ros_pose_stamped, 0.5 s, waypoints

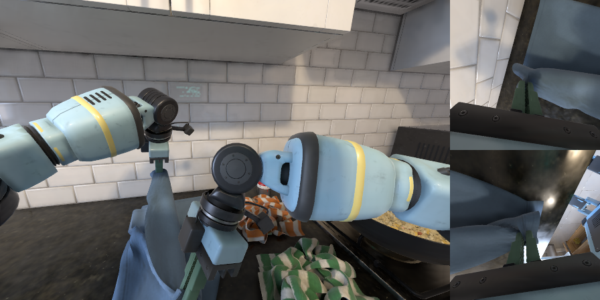R 424 56 1007, -20 36 -91, -88 -48 0, 6. L 717 209 1098, 39 23 -89, -84 -31 -45, 3. Base. Head 0 15. Camera 231 1 1285, 97 0 -26, 0 -100 0
right_pose: {position: {x: 0.4236, y: 0.0562, z: 1.0066}, orientation: {x: -0.841, y: 0.498, z: 0.182, w: 0.106}}
right_gripper: {position: 0.0064}
left_pose: {position: {x: 0.7175, y: 0.2086, z: 1.0977}, orientation: {x: -0.802, y: 0.548, z: -0.100, w: 0.213}}
left_gripper: {position: 0.0034}
base: {forward: 0.0000, left: 0.0000, turn_left: 0.000}
head: {pan: 0.001, tilt: 0.262}

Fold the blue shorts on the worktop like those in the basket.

right_pose: {position: {x: 0.4308, y: 0.0515, z: 0.9975}, orientation: {x: -0.805, y: 0.532, z: 0.217, w: 0.147}}
right_gripper: {position: 0.0046}
left_pose: {position: {x: 0.7431, y: 0.1601, z: 1.0752}, orientation: {x: -0.788, y: 0.545, z: -0.137, w: 0.250}}
left_gripper: {position: 0.0007}
base: {forward: 0.0001, left: 0.0000, turn_left: 0.000}
